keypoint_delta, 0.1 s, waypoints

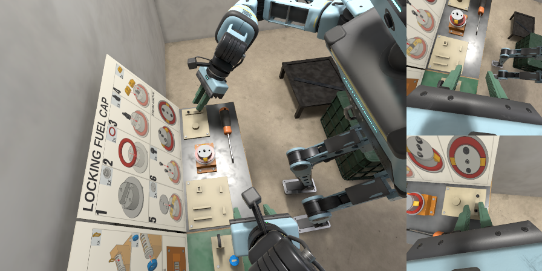R -58 594 490, -50 84 -22, -40 0 92, 20. L 71 523 118, -5 82 58, 100 -1 9, 56. Base. Camera 649, -6 85 52, 100 7 0

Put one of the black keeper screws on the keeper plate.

R499516501501500498500500497 L499499502501502496501502497 B500500500
